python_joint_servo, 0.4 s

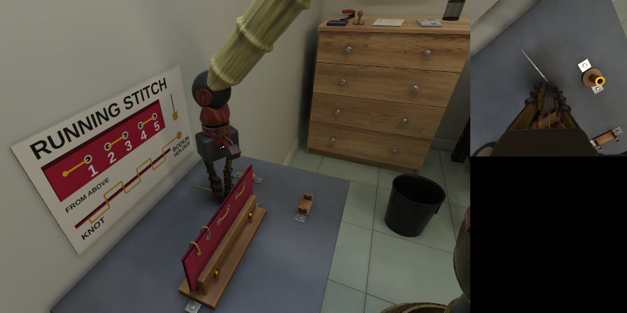R joints -12 54 16 68 1 42 39, 730 157 24, -1 0 -100, -45 -90 0, 17. Torso joints 249. Camera 394 588 506, 46 -68 -57, -85 -53 -6
arm.servo_j([-0.218, 0.946, 0.279, 1.187, 0.009, 0.728, 0.673])
arm.gripper.move(0.017)
torso.move(0.249)

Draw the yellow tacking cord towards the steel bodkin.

arm.servo_j([-0.218, 0.962, 0.250, 1.204, 0.008, 0.723, 0.674])
arm.gripper.move(0.000)
